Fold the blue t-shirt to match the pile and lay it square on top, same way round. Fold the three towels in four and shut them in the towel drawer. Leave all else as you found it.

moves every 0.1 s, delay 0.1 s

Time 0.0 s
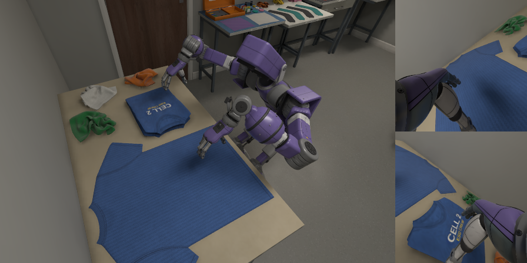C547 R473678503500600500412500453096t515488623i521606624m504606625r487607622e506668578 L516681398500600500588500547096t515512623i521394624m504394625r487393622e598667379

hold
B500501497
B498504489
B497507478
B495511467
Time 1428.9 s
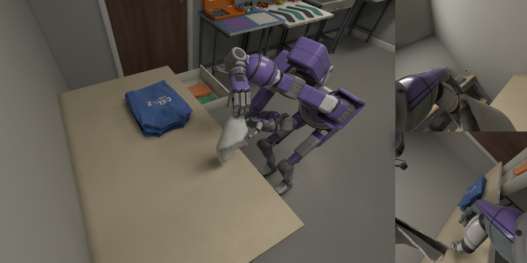C547 R558696434429509430430500571047t515516624i521578626m504577626r488579621e583733504 L536636402504582443496557582001t516460623i520444626m504445625r487450622e602643452

R499501498t500501500i500499500r500499500
R498502496501500499500t500502500i500497500m500498500r500497500
R497503493t500506499i500497499e498497496
R495504491501500499500t500502500i500498500m500498500e495493495
R493505489502500498500t500502500i500498500r499497500e491490495
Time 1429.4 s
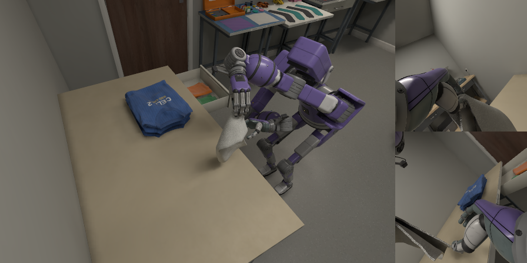C547 R557697432429510430430500571042t515518624i521575625m504576626r488576621e583732504 L536636402504582443496557582001t516460623i520444626m504445625r487450622e602643452

R491505487503500497500t501508499i500495499m500497499r499495500e489487493
R490504486503500497500t500504500i500496500m500495500r500496500e488485493
R489503486502500498500t500503500i500498500m500498500r500495500e488484493
R488502487502500498500t500508499i500495500m500497500r500497500e488483494
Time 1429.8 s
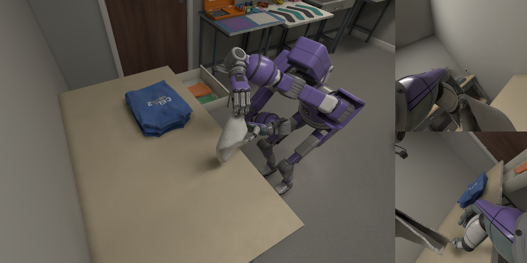C547 R554699427429514431430500572032t516524624i521571625m504572625r487572621e579727501 L536636402504582443496557582001t516460623i520443626m504445625r487450622e602643452

R487501488502500498500t500501500i500497500m500497500e488483495
R486500489t500505499i500497499m500497499e491487496
R486500489t499497501i500501500m500499500e493489497
R486500489t500503500i500498500m500499500e494491497
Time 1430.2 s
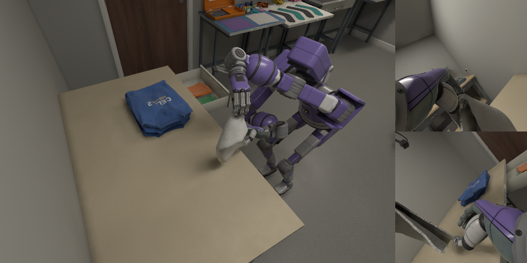C547 R548700422429517432431500572025t515528624i521567625m504569625r487569621e575721499 L536636402504582443496557582001t516460623i520443626m504445625r487450622e602643452

R486499490t501509498i500495500m500498500e493490497
R486500491t500498500i500501500m499500500e494492497
R485500491i500503501e495493498
R487500492e496494498
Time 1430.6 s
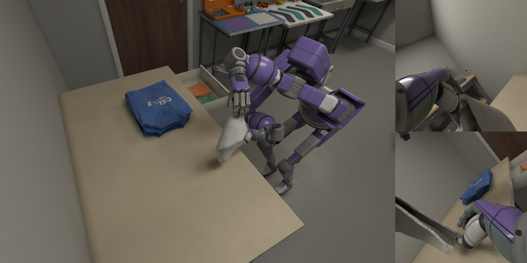C547 R542699418429517431430500572018t516533623i521565625m504567625r487569621e573717498 L536636402504582443496557582001t516460623i520443626m504445625r487450622e602643452

R489500494e495493498
R492500496e494492499
R494500497e494493499
R497499498e496495499
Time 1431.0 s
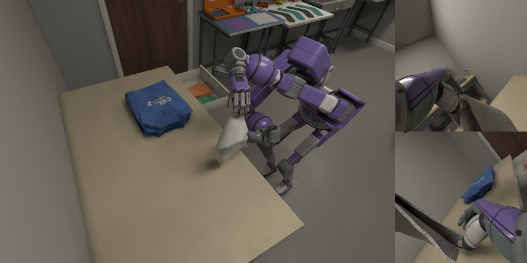C547 R538700415429517431430500572027t515526624i521569626m503569625r487569621e571714497 L536636402504582443496557582001t516460623i520443626m504445625r487450622e602643452

Re498499500
hold
hold
hold
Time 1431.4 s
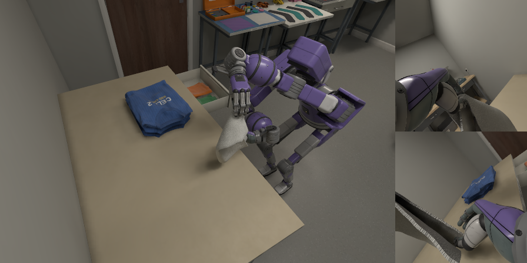C547 R537700414429517431430500572027t515526624i521569626m503569625r487569621e570712497 L536636402504582443496557582001t516460623i520443626m504445625r487450622e602643452

hold
hold
hold
hold
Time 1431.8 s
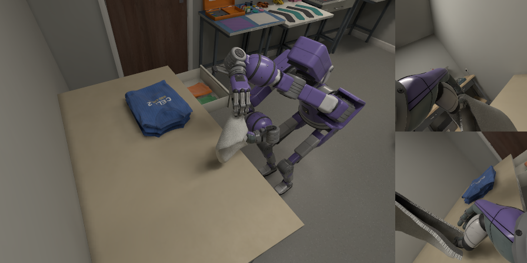C547 R537700414429517431430500572027t515526624i521569626m503569625r487569621e570712497 L536636402504582443496557582001t516460623i520443626m504445625r487450622e602643452

hold
hold
hold
hold
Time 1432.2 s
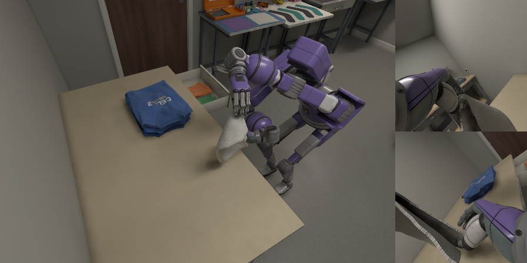C547 R537700415429517431430500572027t515526624i521569626m503569625r487569621e570712497 L536636402504582443496557582001t516460623i520443626m504445625r487450622e602643452

hold
hold
hold
hold
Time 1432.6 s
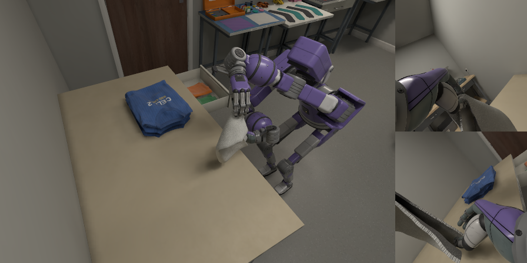C547 R537700415429517431430500572027t515526624i521569626m503569625r487569621e570712497 L536636402504582443496557582001t516460623i520443626m504445625r487450622e602643452

hold
R500500499t500501500i500498499r500495500
Rt501507499i500494499m501498500r500494500
R501500498t500504500i500496500m501496500r500497500
R501499498i500496500m500496500r500497500e497495499
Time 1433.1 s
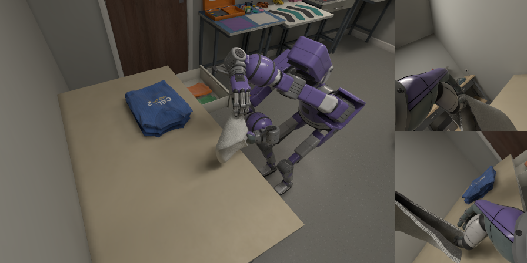C547 R537700414429518431430500572021t516530624i521565625m504567625r487564621e570712497 L536636402504582443496557582001t516460623i520443626m504445625r487450622e602643452

R501499498t499501501i500497500m500496500e497494498
R500499498t499500500i500499500m499500500r500496500e498496499
Rt501508498i500496499m500498499r500496500e499497498
R501500498t500503500i500496500m500496500r500496500
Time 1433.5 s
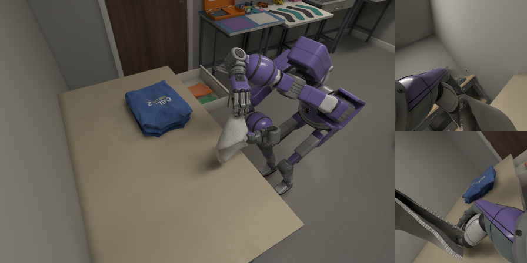C547 R537699413429517431430500572017t515531624i521562625m504564625r487561622e570711496 L536636402504582443496557582001t516460623i520443626m504445625r487450622e602643452

Rt500502501e496494499
R501500498t500501501i500497501m500496501r500496500
Rt500503500i500496500m500496500r500495500e496492499
R501500498t500505500i500495500m500495500r500495500
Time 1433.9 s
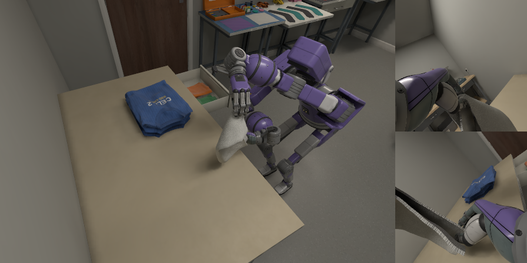C547 R537699413429517431430500572008t515535624i521557626m504559625r487556622e569709496 L536636402504582443496557582001t516460623i520443626m504445625r487450622e602643452

Ri500494500m500495500r500495500
Rt500504500i500495500m500495500r500495500
Rt500506500i500493499m500495500r500495500
Ri500493498m500494500
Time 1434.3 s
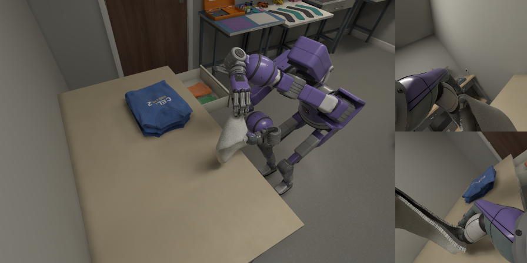C547 R538699412429517431430500572002t515537625i521553626m504554626r487550622e569707495 L536636402504582443496557582001t516460623i520443626m504445625r487450622e602643452

Rt500503499m500493499
Rt500513496i499492497m501496497
Rt501522492i498487495m501494496
Rt502530488i497484493m501493495
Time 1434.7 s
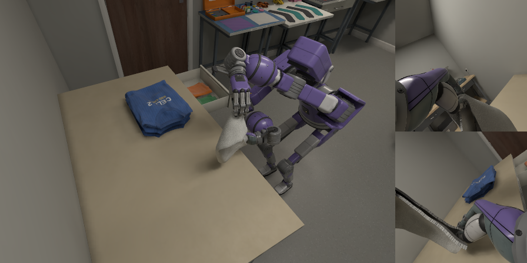C547 R538699412429518431430500572001t515535626i522551626m504551627r487547622e569707495 L536636402504582443496557582001t516460623i520443626m504445625r487450622e602643452

hold
Rt502529489
Ri494490495
Ri494491496
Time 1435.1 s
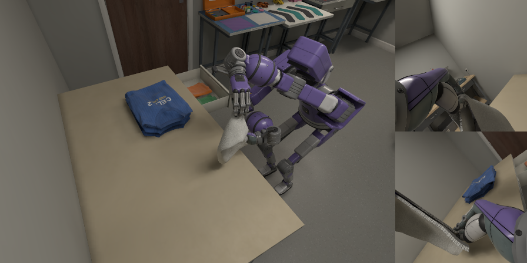C547 R538699412429517431430500572000t513538625i526546624m504552626r487547622e569707495 L536636402504582443496557582001t516460623i520443626m504445624r487450622e602643452

hold
Ri495489495
Ri497487494
hold
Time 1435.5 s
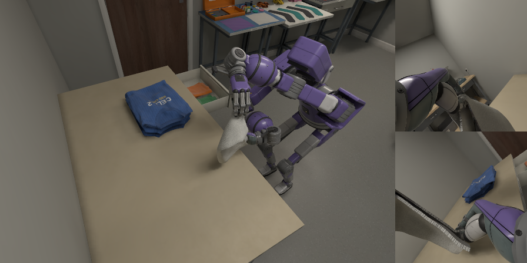C547 R538699412429517431430500572000t510538625i520549625m504552626r487547622e569707495 L536636402504582443496557582001t516460623i520443626m504445624r487450622e602643452

hold
hold
Ri495491496
hold
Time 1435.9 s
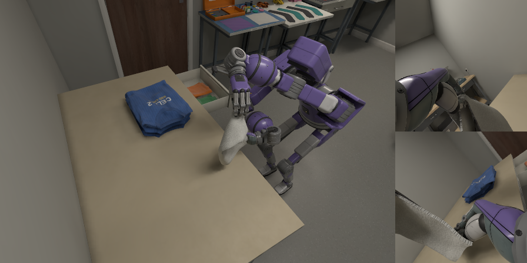C547 R538699412429518431430500572000t512538625i525546624m504552626r487547622e569707495 L536636402504582443496557582001t516460623i520443626m504445624r487450622e602643452

hold
Ri496489495
hold
hold
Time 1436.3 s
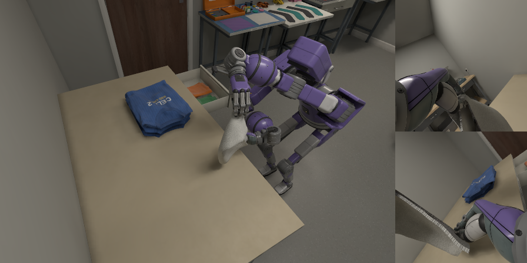C547 R538699412429517431430500572000t512539625i524546624m504552626r487547622e569707495 L536636402504582443496557582001t516460623i520443626m504445624r487450622e602643452

Ri494491496
hold
Ri495490495
Ri498488495
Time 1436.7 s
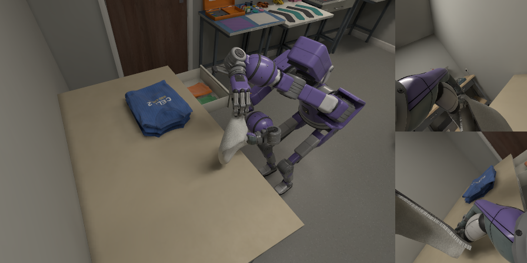C547 R538699412429517431430500572000t511539625i521548625m504552626r487547622e569707495 L536636402504582443496557582001t516460623i520443626m504445624r487450622e602643452

Ri499486494
hold
Ri495489495
hold
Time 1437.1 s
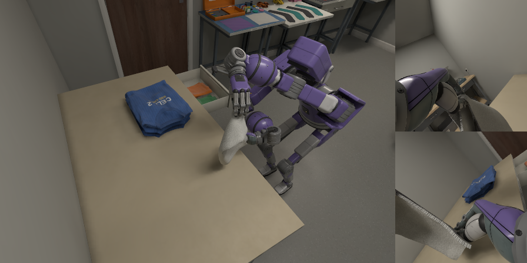C547 R538699412429518431430500572000t512539625i524547625m504553626r487547622e569707495 L536636402504582443496557582001t516460623i520443626m504445624r487450622e602643452

Ri496488495
Ri498487494
hold
hold
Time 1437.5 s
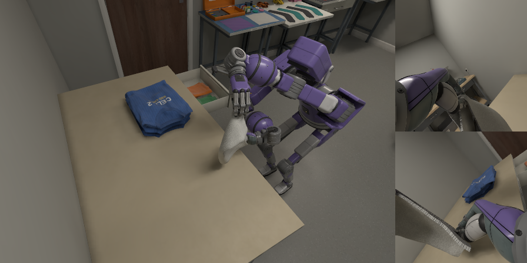C547 R538699412429518431430500572000t510540625i520549625m504553626r487547622e569707495 L536636402504582443496557582001t516460623i520443626m504445624r487450622e602643452

Rt507525490
hold
hold
hold
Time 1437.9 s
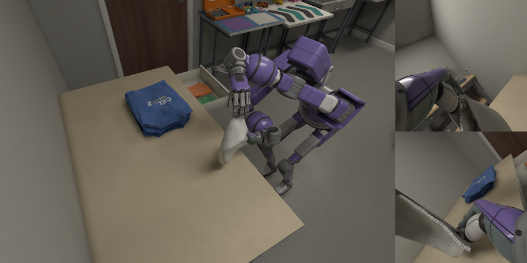C547 R538699412429518431430500572000t510540625i520549625m504553626r487547622e569707495 L536636402504582443496557582001t516460623i520443626m504445624r487450622e602643452

hold
R499499502502499500500 L500501498501501500500e506495480
R499498504503498500500 L501501497501503500500e510488463
R498497506506497500500 L504502493502505500500e514488452
R497495508507495500500 L507503493502507500500
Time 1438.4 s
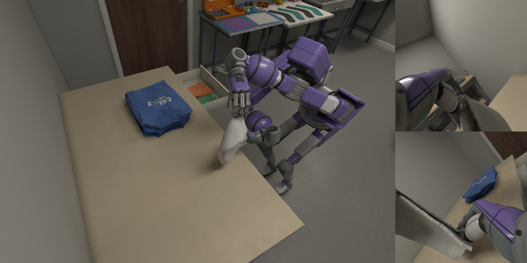C547 R537699413430519431430499571000t510540625i520549625m504553626r487547622e568707496 L536637401503582443497557582001t516460623i520443626m504445624r487450622e604641445

R496493510509494500500 L509503492503509500500
R495492512511493500500 L511504491503511500500
R495491512512493501500 L511505491503511500500
R495491512512493501500 L511506491503511500500
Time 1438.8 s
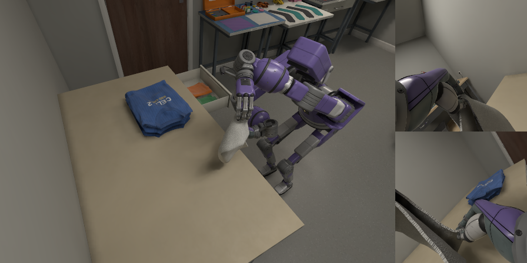C547 R536697417436528428424490564000t510540625i520549625m504553626r487547622e563705502 L539638398496584446508555583001t516460623i520443626m504445624r487450622e611637425

R495490512512493500500 L509505493504511500500
R495489512512492500500 L509505493504511500500
R495489512512492500500 L508505494504511499500
R495489513512493500500 L508506494503510498500
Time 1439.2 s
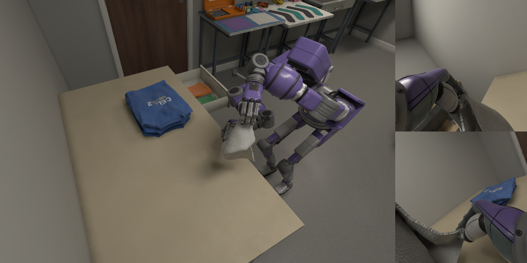C547 R534693422443540428418479553000t510540625i520549625m504553626r487547622e558701510 L543640395487586451521551583001t517460623i520443626m504446624r487450622e619638411

R495488513512493500500 L508505494503509498500
R495488513512493500500e490482518 L507505494504509498500
R494488513512493500500 L506505495504509498500
R494487513512492500500 L507506495504509498500
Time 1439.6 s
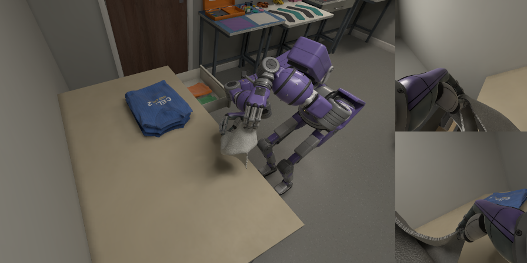C547 R533689427450552431413471540000t511540625i519549625m504553626r487547622e554695517 L546642393483588457534547582001t517460623i520443626m504446624r487450622e625640403

R494486512513492500500 L507506495503509498500e515503486
R495486512512493500500 L506505495503509498500
R495485512512493500500 L506505496503509498500
R495485512512492500500 L506504497504509498500
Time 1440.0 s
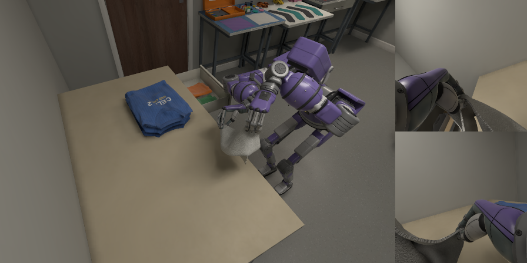C547 R531684432457564436410465526000t511540625i519549625m504552626r487547622e551689523 L548645391480591463545542579001t517460623i520443626m504446624r487450622e631641397

R495485511512492500500 L506505497504509498500
R496485510512493500500e497480512 L505505497503509499500
R496485509512493500500 L505505498503509499500
R496484509512493500500 L505504499503509498500
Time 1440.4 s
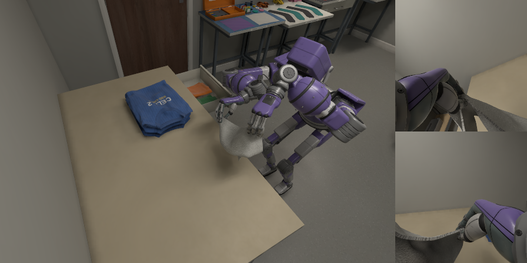C547 R529679437464574443408462510000t511540625i519549625m504552626r487547622e549682529 L550647390478593470556537574001t517460623i520443626m504446624r487450622e636644392

R497484508512493499500 L505504499503509498500
R497484507512493500500 L504505500502508498500
R497483507512492500500 L504504499502508499500
R498483507512492500500 L504504500502508499500
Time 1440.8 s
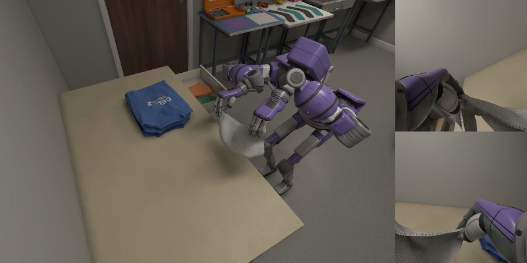C547 R528673441469582452407462496000t511540625i519549625m504552626r487547622e549675531 L552649390477594476565534569001t517460623i520443626m504446624r487450622e640647389

R498482506512493500500 L504504500501508498500
R499482505512493500500 L505504501501508498500
R499482505512493500500 L504504500501508498500
R498482505512492500500e503480499 L504504500502509498500
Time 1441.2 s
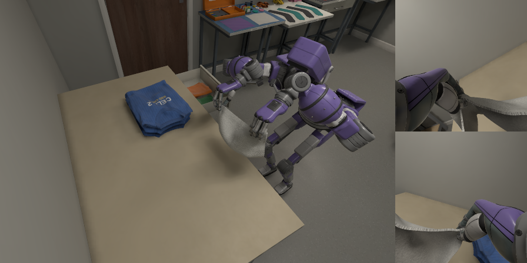C547 R527666444473590465409465478000t511540625i519550625m504552626r487547622e549668532 L554651390477595480574530561001t518460623i520443626m504446624r487450622e643649386

R498481504512492500500e504478498 L504504500502509499500e510502495
R499481504512493500500 L504504501502508499500e510502495
R500481503510494500500 L504501502501507499500
R500487503509495500500 L503504501501506498500
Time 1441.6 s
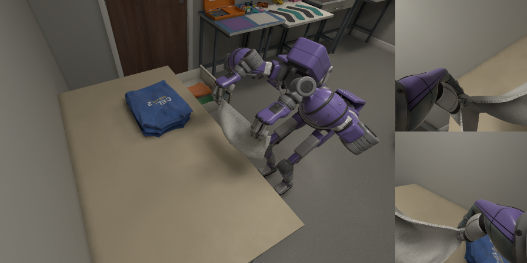C547 R527658446476595479412470463000t511540625i519550625m504552626r487547622e551659530 L556652391476596485581528552000t518460623i520443626m504446624r487450622e647650384

R499490502507496500500 L502502500501505499500
R500492501505497501500 L501502500501503499500
hold
hold
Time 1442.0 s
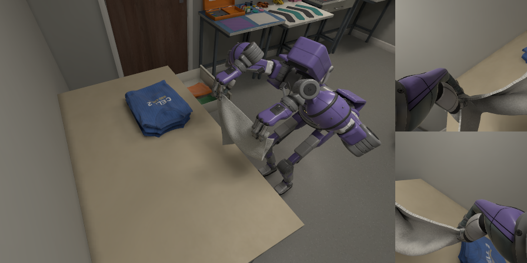C547 R527654447477597487415474455000t511540625i519550625m504552626r487547622e552654528 L557653391477597488585526546000t518460623i520443626m504447624r487450622e648652383

hold
hold
hold
hold
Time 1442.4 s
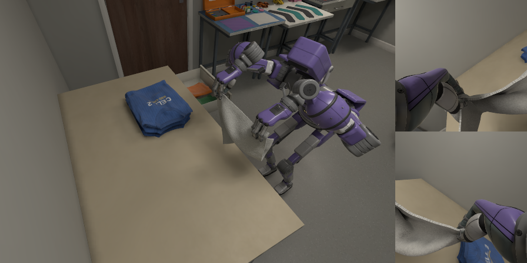C547 R527653447477597488415474454000t511540625i519550625m504552626r487547622e553654528 L556653391478597488585525546000t518460623i520443626m504447624r487450622e648652383

hold
hold
hold
hold
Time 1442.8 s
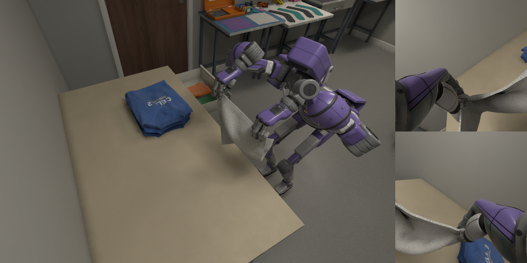C547 R527653447477596488415474454000t511540625i519550625m504552626r487547622e553654528 L556653391478597488585525546000t518460623i520443626m504447624r487450622e648652383

hold
hold
hold
hold
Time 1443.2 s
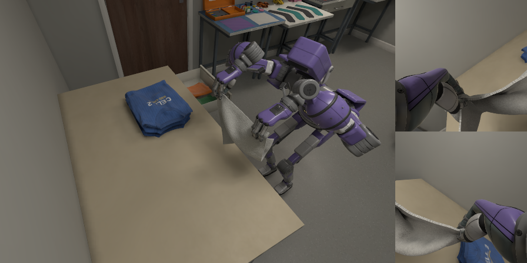C547 R527653447477596488415474454000t511540625i519550625m504552626r487547622e553654528 L556653391478597488585525546000t518460623i520443626m504447624r487450622e648652383

hold
hold
hold
hold
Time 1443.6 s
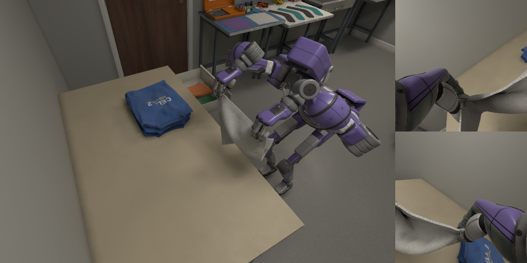C547 R527653447477596488415474454000t511540625i519550625m504552626r487547622e553654528 L556653391478597488585525546000t518460623i520443626m504447624r487450622e648652383

hold
hold
hold
B500501500
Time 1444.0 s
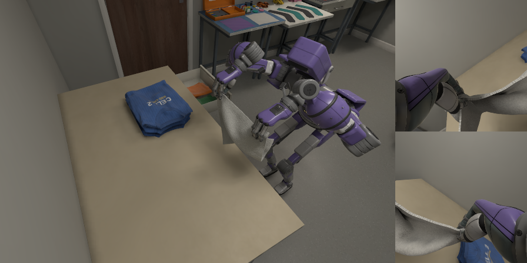C547 R527653447477596488415474454000t511540625i519550625m504552626r487547622e553654528 L556653391478597488585525546000t518460623i520443626m504447624r487450622e648652383

B500505500
B500513500
B500521500
B500527499
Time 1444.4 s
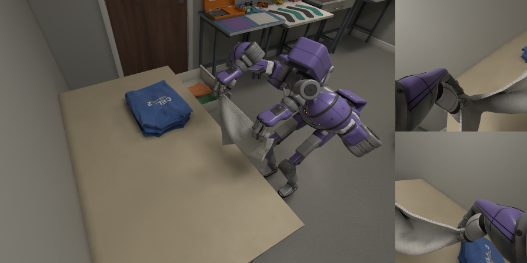C547 R528653446477596487415474454000t511540625i519550625m504552626r487547622e554654526 L557653390478597488585525546000t518460623i520443626m504447624r487450622e649652381

B501532499
B501534499
B500534500
B500532500
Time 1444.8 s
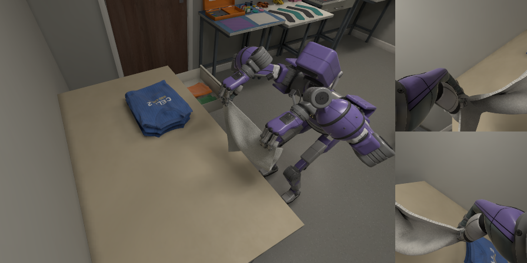C547 R533653435477596488415474454000t511540625i519550625m504552626r487547622e559654515 L563653379478597488585525546000t518460623i520443626m504447624r487450622e654652370

B500528500
B500521500
B500514500
L500499502
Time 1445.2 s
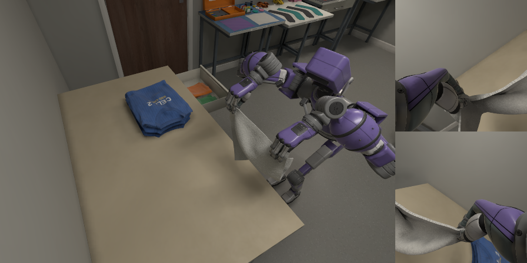C547 R539653424477596488415474454000t511540625i519550625m504552626r487547622e565654505 L569653368477597488585525546000t518460623i520443626m504447624r487450622e660652360

hold
hold
hold
hold
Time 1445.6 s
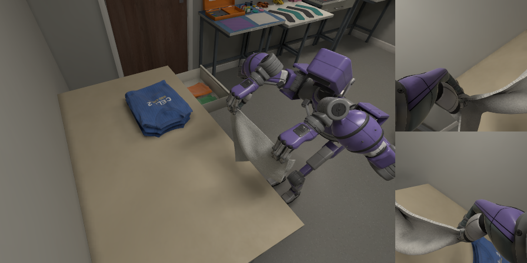C547 R540653423477596488415474454000t511540625i519550625m504552626r487547622e565654504 L569653367478597488585525546000t518460623i520443626m504447624r487450622e661652359

hold
hold
hold
hold
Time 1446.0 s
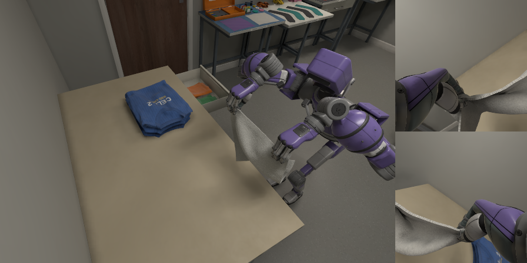C547 R540653423477596488415474454000t511540625i519550625m504552626r487547622e565654504 L569653367478597488585525546000t518460623i520443626m504447624r487450622e661652359

hold
hold
hold
hold
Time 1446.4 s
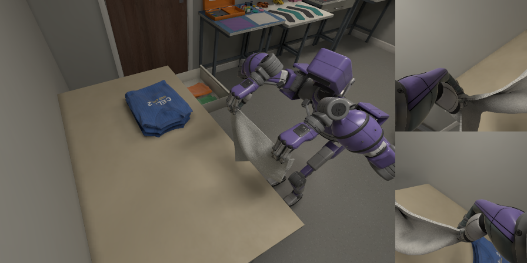C547 R540653423477596488415474454000t511540625i519550625m504552626r487547622e565654504 L569653367478597488585525546000t518460623i520443626m504447624r487450622e661652359

hold
hold
hold
hold
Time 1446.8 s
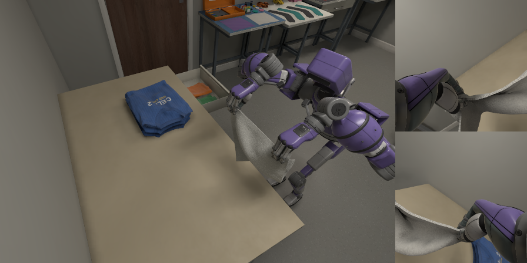C547 R540653423477596488415474454000t511540625i519550625m504552626r487547622e565654504 L569653367478597488585525546000t518460623i520443626m504447624r487450622e661652359

hold
hold
hold
hold
hold
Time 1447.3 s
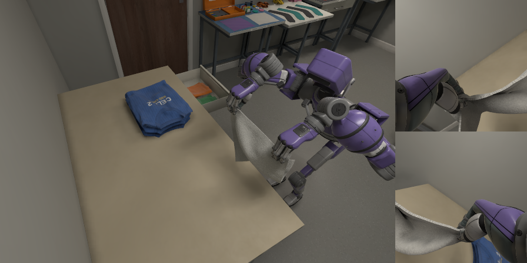C547 R540653423477596488415474454000t511540625i519550625m504552626r487547622e565654504 L569653367478597488585525546000t518460623i520443626m504447624r487450622e661652359

hold
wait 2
R499499501500501500500 L499502501501499501500
R498499502500502501500 L499504503502498503500
R497498502500503501500 L498506505503497505500
